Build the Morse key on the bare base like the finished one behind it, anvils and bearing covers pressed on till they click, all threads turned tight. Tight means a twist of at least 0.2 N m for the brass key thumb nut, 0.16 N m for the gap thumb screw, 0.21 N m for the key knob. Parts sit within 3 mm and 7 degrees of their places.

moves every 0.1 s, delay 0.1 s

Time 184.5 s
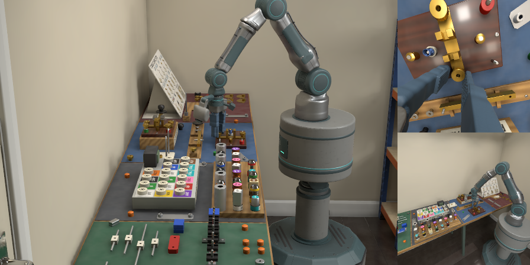C520 R517726852500600501446501416031e577590875

R501498501
R501498500
R500496499
R500488500500501500500
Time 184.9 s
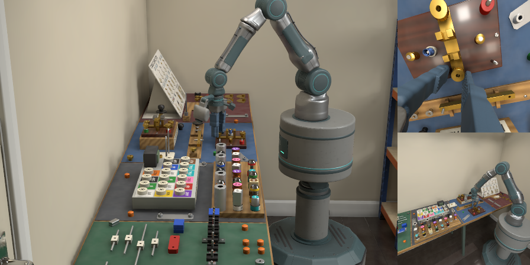C520 R517725851500600501446500416031e577589875

R498481504500503500500
R492479517499512501500
R483482531499522501500
R475489544498532501500
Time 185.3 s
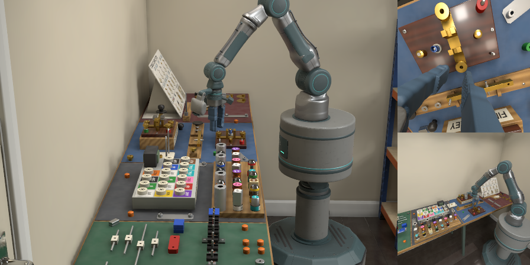C520 R514718858499600500432499426031e580587880

R471495552498538502500
R469499556499541503500
R470499555500540503500
R474500549500535503500
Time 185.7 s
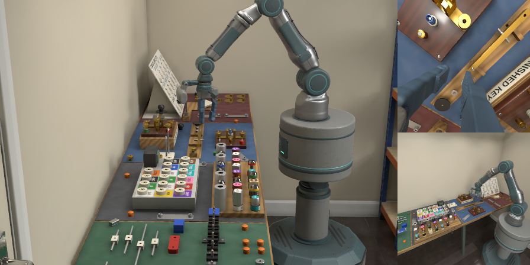C520 R501717880496600499403496475031e575588890

R478501540500529503500
R486507525501518502500
R494511511501508501500
R499508503
